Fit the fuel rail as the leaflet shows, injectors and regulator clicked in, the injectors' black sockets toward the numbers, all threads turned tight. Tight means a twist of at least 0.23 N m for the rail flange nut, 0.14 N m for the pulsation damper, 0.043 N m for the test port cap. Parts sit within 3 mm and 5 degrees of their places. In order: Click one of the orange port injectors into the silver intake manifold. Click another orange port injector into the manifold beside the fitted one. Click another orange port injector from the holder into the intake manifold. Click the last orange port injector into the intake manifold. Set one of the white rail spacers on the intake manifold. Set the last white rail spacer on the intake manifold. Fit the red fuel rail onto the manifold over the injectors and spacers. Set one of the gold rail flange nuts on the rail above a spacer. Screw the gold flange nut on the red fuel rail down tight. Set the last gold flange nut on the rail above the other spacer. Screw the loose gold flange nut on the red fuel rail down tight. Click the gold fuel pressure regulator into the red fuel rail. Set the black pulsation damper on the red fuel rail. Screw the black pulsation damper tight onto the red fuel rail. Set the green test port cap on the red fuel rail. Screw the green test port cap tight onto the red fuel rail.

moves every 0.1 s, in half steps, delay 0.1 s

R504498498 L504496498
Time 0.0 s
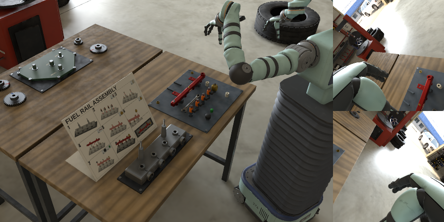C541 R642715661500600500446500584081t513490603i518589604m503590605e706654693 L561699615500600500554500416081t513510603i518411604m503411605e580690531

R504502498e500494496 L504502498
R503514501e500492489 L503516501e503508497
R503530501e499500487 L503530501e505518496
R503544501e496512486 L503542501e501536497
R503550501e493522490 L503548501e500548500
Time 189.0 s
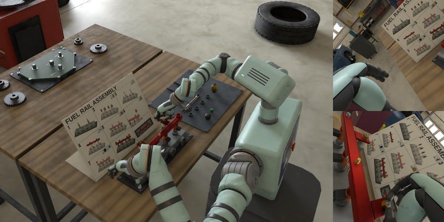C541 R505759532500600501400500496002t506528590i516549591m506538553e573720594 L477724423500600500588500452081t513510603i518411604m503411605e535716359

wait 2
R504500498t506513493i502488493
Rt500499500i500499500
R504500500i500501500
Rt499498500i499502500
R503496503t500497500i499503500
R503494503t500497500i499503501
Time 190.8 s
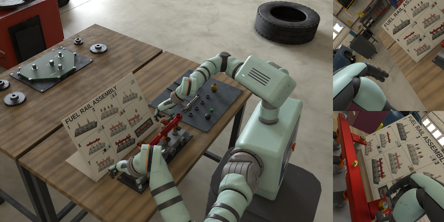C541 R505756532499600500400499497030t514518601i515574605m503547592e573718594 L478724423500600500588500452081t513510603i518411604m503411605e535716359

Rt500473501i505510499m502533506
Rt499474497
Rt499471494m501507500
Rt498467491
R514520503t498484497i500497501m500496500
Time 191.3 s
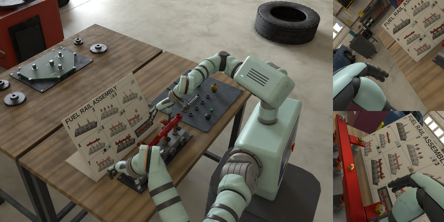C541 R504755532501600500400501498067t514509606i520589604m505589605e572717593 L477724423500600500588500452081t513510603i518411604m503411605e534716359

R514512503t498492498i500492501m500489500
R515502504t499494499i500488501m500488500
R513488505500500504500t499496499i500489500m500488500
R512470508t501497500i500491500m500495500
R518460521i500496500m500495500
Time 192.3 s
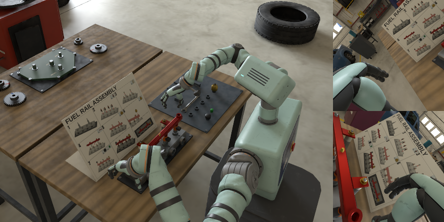C541 R516747548500600500400500499046t513512604i520571606m505571605e588711602 L477724423500600500588500452081t513510603i518411604m503411605e535716359

R560508583
R557510582502502499500i500502500m500503500
R558514584
R558518584499502498500
R558518584
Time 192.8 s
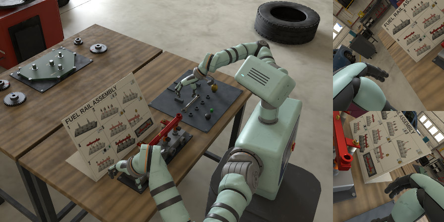C541 R532751572499600500400499500052t513507604i520571605m505572605e617710609 L477724423500600500588500452081t513510603i518411604m503411605e534716359

R558520584500502500500
R559522581500504500500
R557522582
R557522582502502499500
R557522582
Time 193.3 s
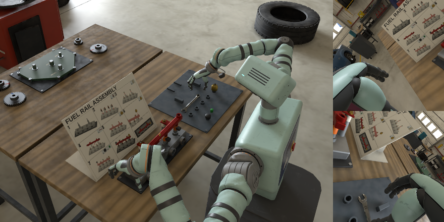C541 R548757595499600499400499503052t513507604i520571605m505572605e642701604 L478724423500600500588500452081t513510603i518411604m503411605e534716359

R557526580502502499500
R557528580
R557528580500502500500
R556530578
R555532576501502497500
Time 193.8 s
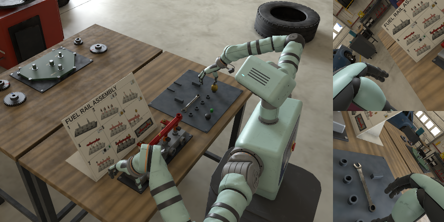C541 R563765617499600499400499505052t513507604i520571605m505572605e651694598 L478724423500600500588500452081t513510603i518411604m503411605e534716359

R550532570
R541532554502500499500
R530532539
R518534521
R507534506
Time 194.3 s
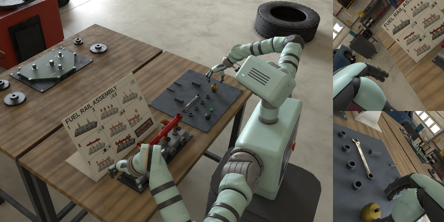C541 R574775633500600499400500506052t513507604i520571605m505572605e651696599 L478724423500600500588500452081t513510603i518411604m503411605e534716359

R502530499
R501524497
R501518497
R502514499
R502510499
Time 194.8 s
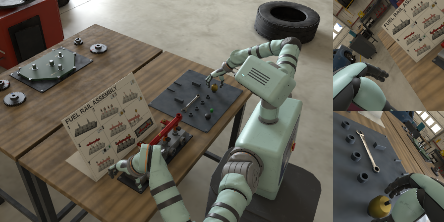C541 R574783633500600500400500505052t513507604i520571605m505572605e649700601 L478724423500600500588500452081t513510603i518411604m503411605e534716359

R502506499
R502502499
hold
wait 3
R501498497
R499498498
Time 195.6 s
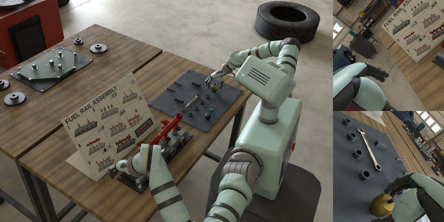C541 R574784633500600500400500506052t513507604i520571605m505572605e649701601 L478724423500600500588500452081t513510603i518411604m503411605e534716359

hold
hold
R501496497t500502500
R503496497t500506500i500495500m500495500
R505496496
Rt500505500i500495500m500495500
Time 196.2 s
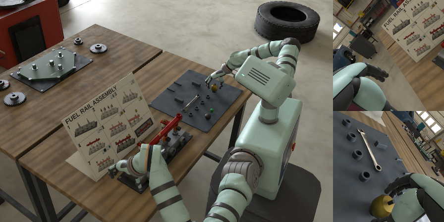C541 R574784633500600500400500505049t513509604i520570605m505571605e649701601 L478724423500600500588500452081t513510603i518411604m503411605e534716359

R504498498t500504500i500495500m500495500
Rt500504500i500495500m500495500
Rt500504500i500495500m500495500
Rt500504500i500495500m500495500
Rt500504500i500495500m500495500
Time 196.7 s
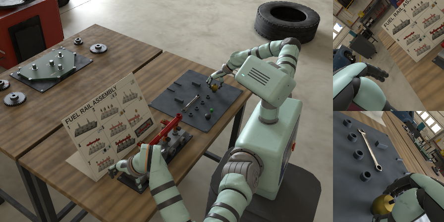C541 R574784632500600500400500506034t513516604i520562606m505562605e649700601 L478724423500600500588500452081t513510603i518411604m503411605e534716359

Rt500501500i500499500m501500500
Rt500509498i500496499m500497499
Rt501517496i499492498m500493498
Rt502522494i499489497m499490497
hold
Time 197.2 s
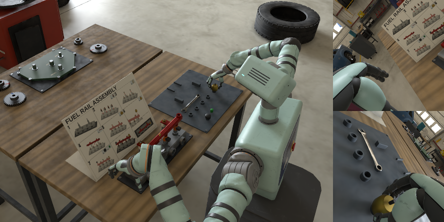C541 R574784632500600500400500506029t513518604i520560605m505560605e649700601 L478724423500600500588500452081t513510603i518411604m503411605e534716359

Rt502522494i499488497m500489496
hold
hold
hold
R502490499
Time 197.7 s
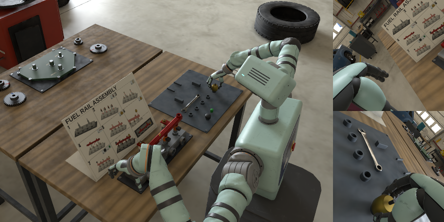C541 R574784632500600500400500506029t513518604i521559605m506560605e649700601 L478724423500600500588500452081t513510603i518411604m503411605e534716359

R502484499
R501480497
R501476497
R499472492
R494468485
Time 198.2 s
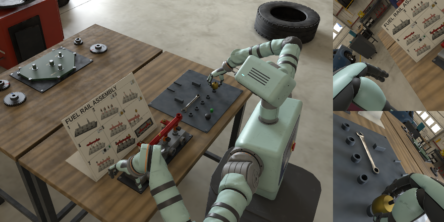C541 R574780632500600500400500506029t513518604i521559605m506560605e650698600 L478724423500600500588500452081t513510603i518411604m503411605e534716359

R486466473
R477466458
R467460438
R460458424
R456460419
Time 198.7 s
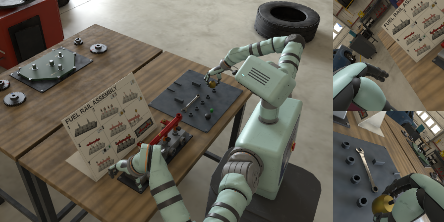C541 R567771621500600500400500506029t513518604i521559605m506560605e651694598 L478724423500600500588500452081t513510603i518411604m503411605e534716359

R455462417
R454462415499502503500
R453464416
R453466418498500501500t503522494
R455466417
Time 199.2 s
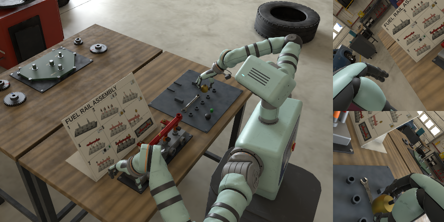C541 R554761598500600501400500506029t513518604i521559605m506560605e649695600 L478724423500600500588500452081t513510603i518411604m503411605e534716359

R454468415e449538529
R454468415
R454468415
R454470415
R454470415499500503500
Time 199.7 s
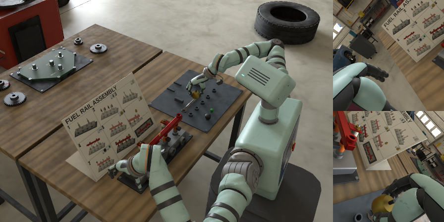C541 R541753575500600500400500506029t514518604i521559605m506559605e633706607 L477724423500600500588500452081t513510603i518411604m503411605e534716359

R454470415
R454470415
R454472415
R459476422
R466480432
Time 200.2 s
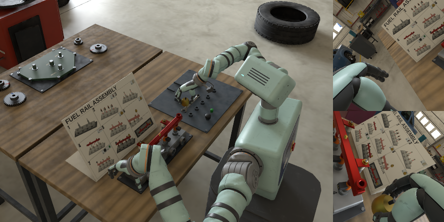C541 R528746551499600500400499506029t514518604i521559605m506559605e603711607 L477724423500600500588500452081t513510603i518411604m503411605e534716359

R472488447
R481498460
R491506480
R499510494
hold
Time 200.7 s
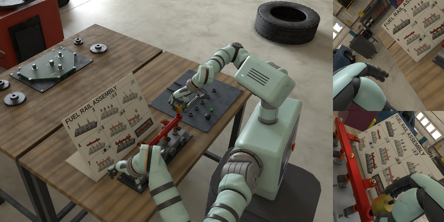C541 R522746540499600500400499506029t514518604i521559605m506559605e586710602 L477724423500600500588500452081t513510603i518411604m503411605e534716359

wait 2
R503498501
hold
R503502503
R504504505
R506506504
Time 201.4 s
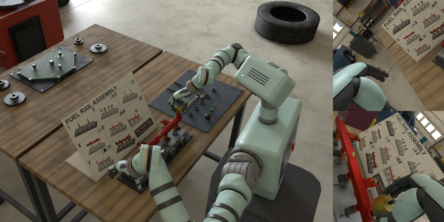C541 R522747540499600500400499506029t514518604i521559605m506559605e587711602 L477724423500600500588500452081t513510603i518411604m503411605e534716359

R505508502
R503508501
R502508499
R503510501
R503512501
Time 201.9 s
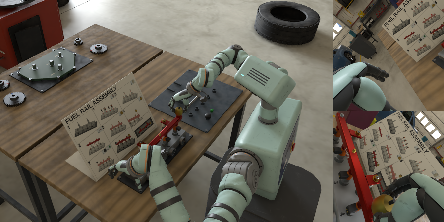C541 R522750540499600500400499506028t514518604i521559605m506559605e587713602 L477724423500600500588500452081t513510603i518411604m503411605e535716359

R501512502
R503508501
R503508501
R503508501
hold
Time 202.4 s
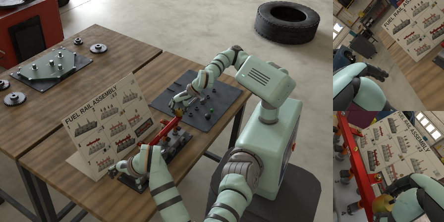C541 R522751540498600500400498506028t514518604i521559605m506559605e587714602 L478724423500600500588500452081t513510603i518411604m503411605e534716359

hold
R503512501t502528490i497486496m499488496
R503514501t503530490i497485496
R503516501t502529490i498485496m499487496
R503520503
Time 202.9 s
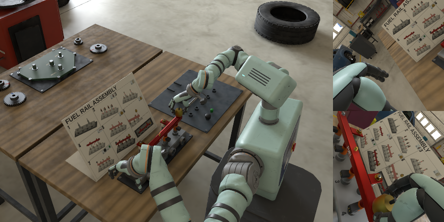C541 R522752540498600500400498506028t514518604i520559605m505559604e587714602 L478724423500600500588500452081t513510603i518411604m503411605e534716359

R503522503
R502524504
hold
hold
hold
R503508501t501515496i499492498m500493498
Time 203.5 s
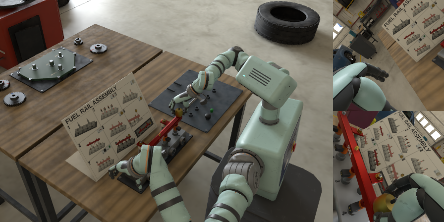C541 R522752540498600500400498506027t514519604i521559605m504559604e587715602 L478724423500600500588500452081t513510603i518411604m503411605e534716359

R503500501500500500500t499500500i500499500m500499500
R503498501t500499500i500501500m500501500
Rt500499500i500502500m500502500
Rt500499500i500503500m500502500
Ri500503500m500503500
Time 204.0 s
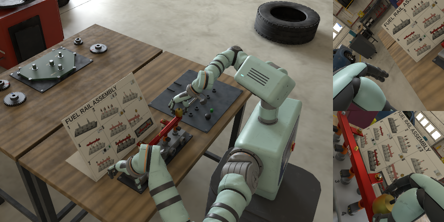C541 R522752540498600500400498506032t514516604i521560605m504560604e587715602 L477724423500600500588500452081t513510603i518411604m503411605e534716359

Rt500498500i500503500m500503500
Rm500502500
R503498503m501501500
Rt499500500i499501500
Rm501501501
hold
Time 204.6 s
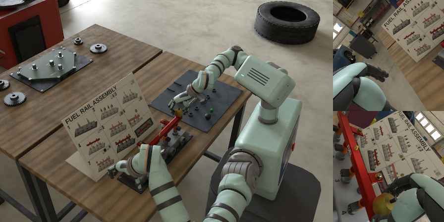C541 R522752541498600500400498506038t513514604i520565605m505564605e587715602 L477724423500600500588500452081t513510603i518411604m503411605e534716359

hold
R503490501t500498500i500502500m500502500
R503480501
R503470501
R504460500
R509448505500494500500
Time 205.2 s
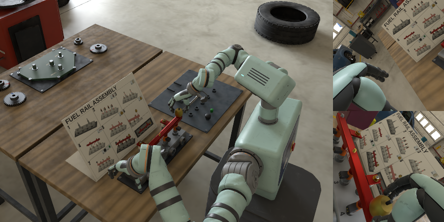C541 R522749541498600500400498506041t513512604i520566605m505566605e587712602 L477724423500600500588500452081t513510603i518411604m503411605e534716359

R517442514500486500500
R542462536500478500500
R569494557500470500500
R577524567500468500500
R574544566501468497500
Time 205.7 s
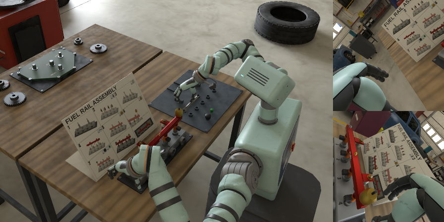C541 R530739548498600500401498490042t513512604i520566605m505566605e603708607 L477724423500600500588500452081t513510603i518411604m503411605e534716359

R570556561501468497500
R566564556499470498500
R563568554502470499500
R559572551502468499500
R553574547501468497500
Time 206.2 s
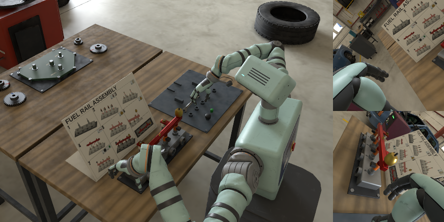C541 R549755564498600500408498461042t513512604i520566605m505566605e636708607 L478724423500600500588500452081t513510603i518411604m503411605e534716359

R546576541501472497500
R535568531502476499500
R524558520502478499500
R516548511502482499500
R509540505500488500500
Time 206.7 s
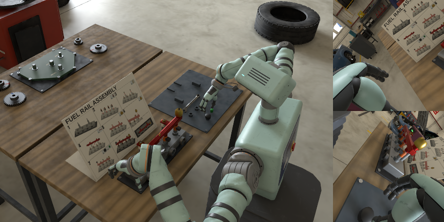C541 R560775574499600500420499439042t513512604i520566605m505566605e645708605 L477724423500600500588500452081t513510603i518411604m503411605e534716359

R505530502500492500500
R504524500502494499500
R502520499
R502516499
R502512499
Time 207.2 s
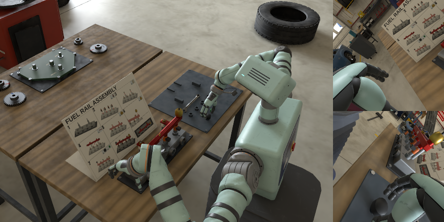C541 R561784575500600500425500434042t513512604i520566605m505566605e644715606 L478724423500600500588500452081t513510603i518411604m503411605e534716359

R502508499
hold
hold
hold
Rt500506500i500495500m500495500
hold
